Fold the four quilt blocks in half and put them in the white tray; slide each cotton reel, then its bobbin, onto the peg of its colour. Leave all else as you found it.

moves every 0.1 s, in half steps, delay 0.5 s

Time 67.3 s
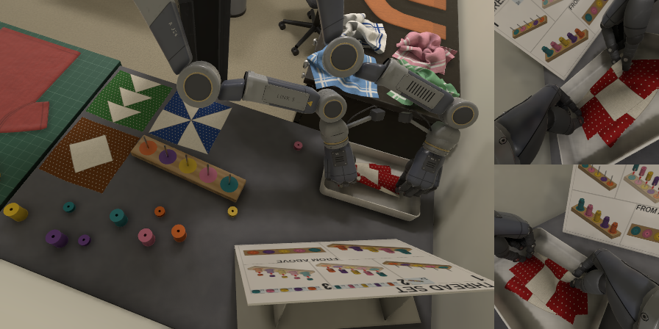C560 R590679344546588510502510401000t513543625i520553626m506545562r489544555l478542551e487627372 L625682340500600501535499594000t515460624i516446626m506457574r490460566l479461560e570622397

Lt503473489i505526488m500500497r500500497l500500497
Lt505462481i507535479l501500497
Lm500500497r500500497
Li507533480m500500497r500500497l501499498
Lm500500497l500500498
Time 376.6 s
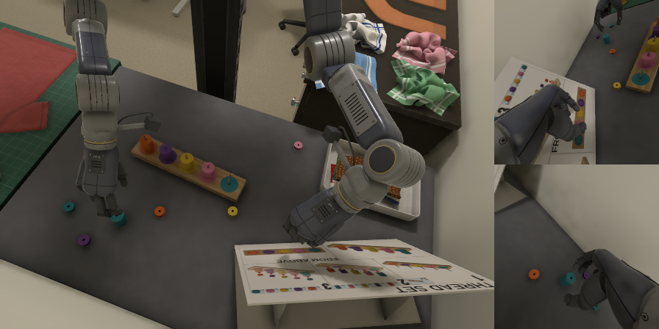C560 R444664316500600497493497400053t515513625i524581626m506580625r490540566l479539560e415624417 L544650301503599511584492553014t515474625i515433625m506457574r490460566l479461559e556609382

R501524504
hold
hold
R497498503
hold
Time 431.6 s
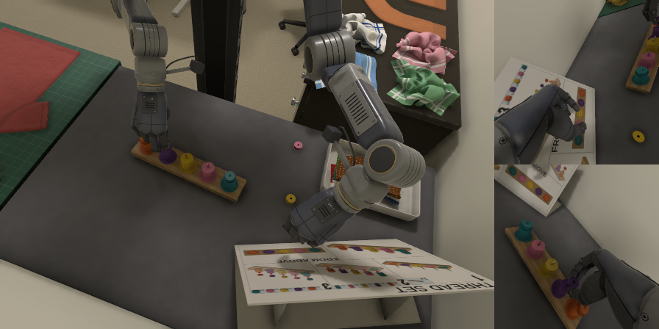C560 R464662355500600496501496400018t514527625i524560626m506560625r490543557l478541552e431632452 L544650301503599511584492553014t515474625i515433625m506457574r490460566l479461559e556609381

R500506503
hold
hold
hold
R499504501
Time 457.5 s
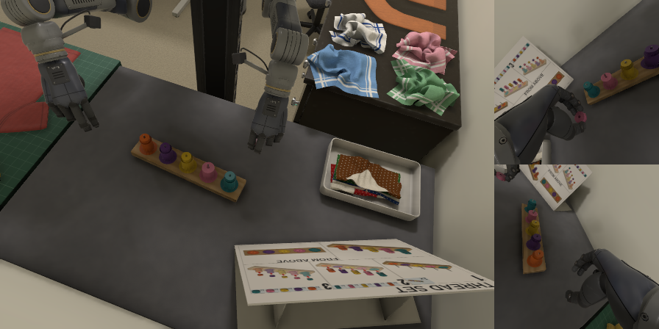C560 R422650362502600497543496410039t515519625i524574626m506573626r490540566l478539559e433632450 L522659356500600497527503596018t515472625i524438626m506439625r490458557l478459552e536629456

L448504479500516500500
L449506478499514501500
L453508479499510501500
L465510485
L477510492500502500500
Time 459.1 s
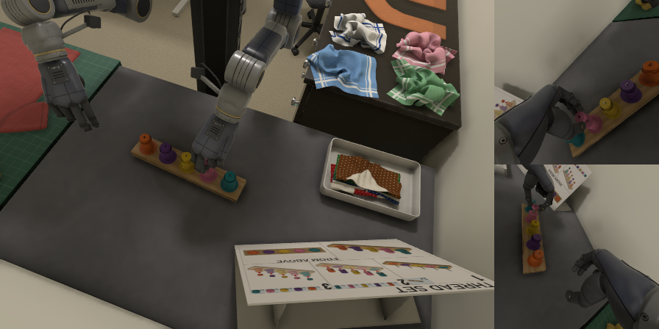C560 R422650362502600497543496410039t515519625i524574626m506573626r490540566l478539559e433632450 L492662343498600497552503585018t515472625i524438626m506439625r490458557l478459552e538633434

L500506503
L501506501
L501506501
hold
hold
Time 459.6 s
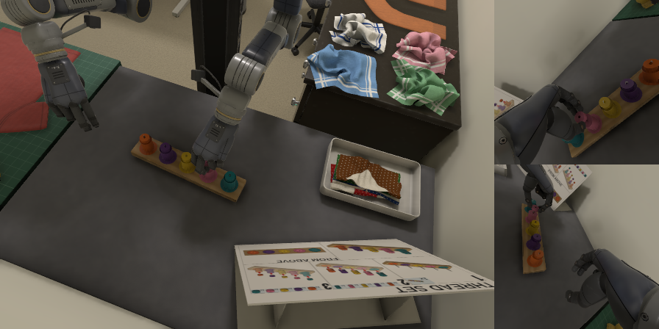C560 R422650362502600497543496410039t515519625i524574626m506573626r490540566l478539559e433632450 L492663342498600497552503585018t515472625i524438626m506439625r490458557l478459552e538632434

hold
L499504501
L500510500
L501512501
L501510501
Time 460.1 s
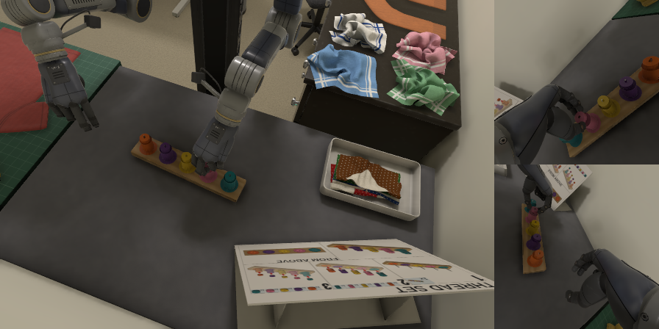C560 R422650362502600497543496410039t515519625i524574626m506573626r490540566l478539559e433632450 L493665343498600497552503585018t514472625i524439626m507439625r490458557l478459552e538632434

hold
hold
L500500503
hold
hold
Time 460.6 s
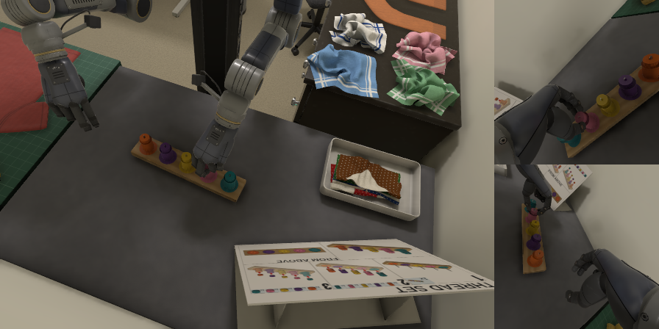C560 R422650362502600497543496410039t515519625i524574626m506573626r490540566l478539559e433632450 L493667343498600497552503585018t514472625i524439626m507439625r490458557l478459552e538632435

hold
Lt501495499i500503499m500501499
Lt500501500i500501500m500501500
Lt500502500i500498500m500499500
Lt500503500i500497500m500497500
Lt500503500i500496500m500495500
Lt500506500i500492500m500491500r500500502l500500502
Lt501506499i500490500m500490500
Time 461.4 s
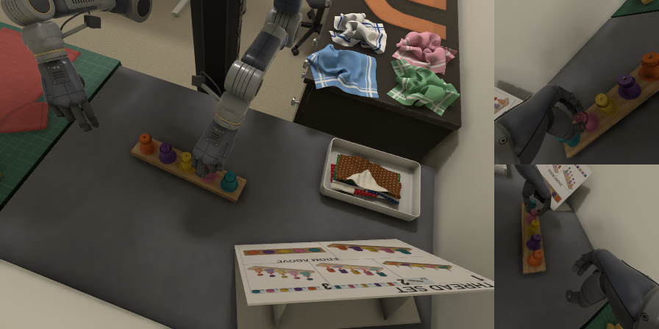C560 R422650362502600497543496410039t515519625i524574626m506573626r490540566l478539559e433632450 L492668343498600497552503585018t514472625i524439626m507439625r490458557l478459552e538632435

Lr500502506l501502505
hold
Li499499500r500501505l500500503
Lt500499500r500500502l500500502
Lr500500502
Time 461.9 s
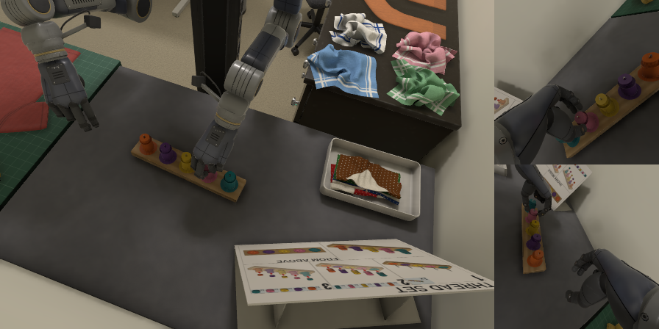C560 R422650362502600497543496410039t515519625i524574626m506573626r490540566l478539559e433632450 L492668343498600497552503585032t514478625i524432626m507432625r490458558l478459553e538632435

hold
Ll501500501
hold
R500498503t500493500i500507500m501507500 L500492500t500509500i500492500m500491500
R500496506t500485500i500516500m501516500 L501482501t500517500i500483500m500483500
R499492510500502500500t500478500i500522500m500523500 L501470501t500524500i500476500m500477500
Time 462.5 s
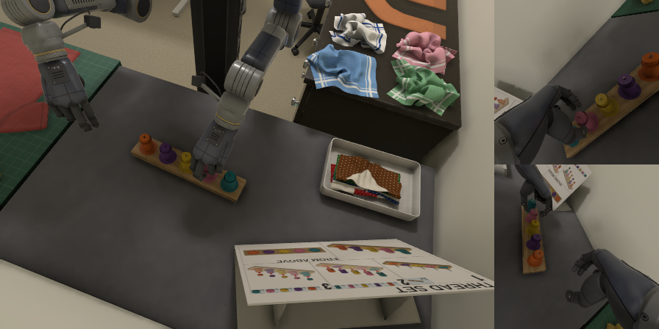C560 R422650362502600497543496410039t515519625i524574626m506573626r490540566l478539559e433632450 L492668343498600497552503585039t515480624i523426626m507426625r490460566l478461559e538632435

R497490514t500477499i500525499m500526500 L501462501t500524499i500476499m500476500
R497488514500502500500t500482497 L501456504
R496488513500502500500t500490498m500509499 L507456507
R496488513500504500500 L516460513500498500500t500502499
R497490514 L523462520500496500500
R496490516 L528466522500496500500
R496488516499502501500 L530468521500494500500
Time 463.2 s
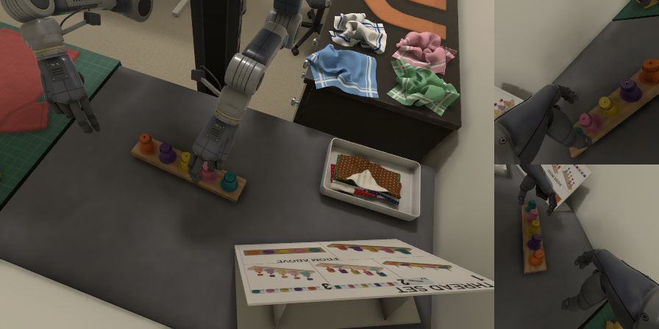C560 R421648364502600497542496410085t515498625i524597626m506597626r490540566l478539559e434632450 L493662342498600497552503585088t515504625i523401626m507402626r490460566l479461559e538632434

R497488514 L530472521500494500500
R497488514500502500500 L530474521500494500500
R496490513500502500500 L530476521
R497490514500502500500 L533478521500494500500
R497488514500502500500 L535478521500492500500
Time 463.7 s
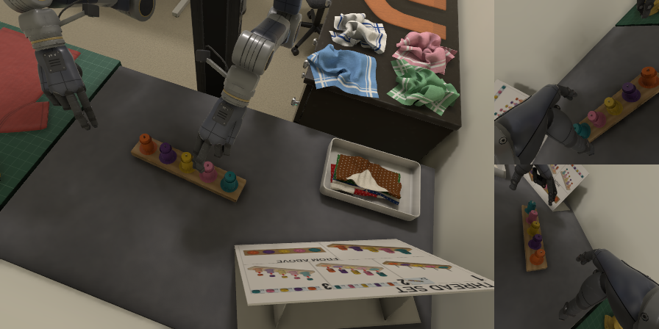C560 R420646367502600497540496409096t515488623i524605624m506606625r490540566l478539559e435632451 L497651346498600497550504586096t515512623i523395624m507394626r490460566l479461559e538632435

R497488514500504500500 L534478522501492499500
R496490516 L537480522501492499500
R496490516 L540484522500492500500
R496488513500502500500 L541486524500492500500
R496488513 L541486524500490500500
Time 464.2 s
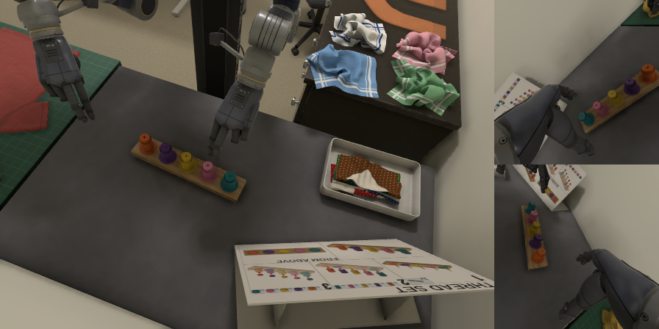C560 R419643371501600496539496408096t515488623i524605624m506606625r490540566l478539559e437632452 L505645351498600496545504589096t515512623i523395624m507394626r490460566l479461559e538632440

R497490514500502500500 L535490521500492500500
R499492510 L530494515500492500500
R500496506 L518496510
R500498503 L509498506
hold
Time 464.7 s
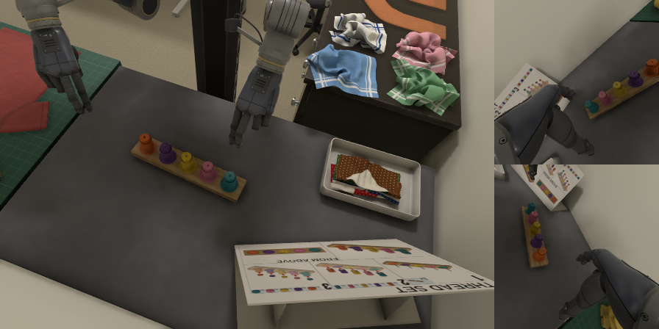C560 R418640374501600496536496407096t515488623i524605624m506606625r490540566l478539559e438632453 L516640357499600496538504592096t515512623i523395624m507394626r490460566l479461559e537631446

hold
hold
hold
hold
hold
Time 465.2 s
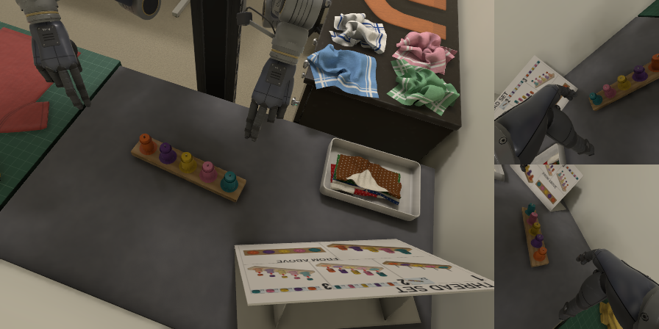C560 R417639376501600496535496407096t515488623i524605624m506606625r490540566l478539559e439632453 L522638360499600496533504594096t515512623i523395624m507394626r490460566l479461559e536631449

hold
hold
hold
hold
hold
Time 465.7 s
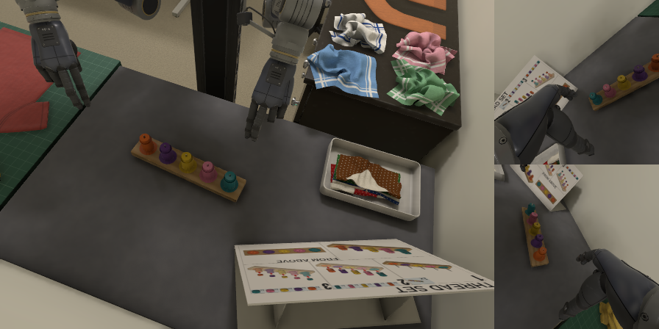C560 R417638376501600496535496407096t515488623i524605624m506606625r490540566l478539559e438632453 L522638360499600496533504594096t515512623i523395624m507394626r490460566l479461559e536631449

hold
hold
hold
hold
hold
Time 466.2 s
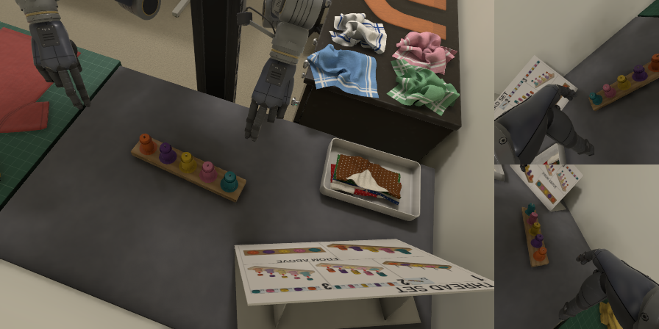C560 R417639376501600496535496407096t515488623i524605624m506606625r490540566l478539559e438632453 L522638360499600496533504594096t515512623i523395624m507394626r490460566l479461559e536631449

done
